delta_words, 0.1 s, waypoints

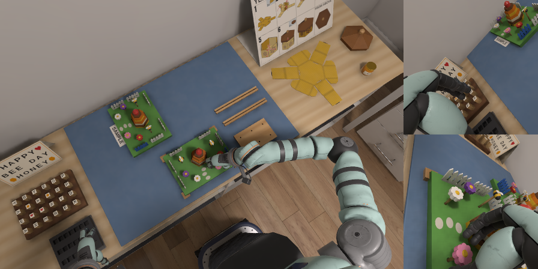R 61 1034 226, 0 100 -1, -99 0 16, 39, tips 13 13 105, 20 65 106, 5 65 105. L -291 846 -45, 0 100 0, 53 0 -85, 81, tips 13 10 103, 18 -89 104, 3 -89 105. Base. Camera 1098, 0 95 32, 100 0 0

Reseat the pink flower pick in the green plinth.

R right 34 up 59 away 15 cw 6 close 1t500500500i500500500m500500500 L right 0 tipaway 0 B499501500
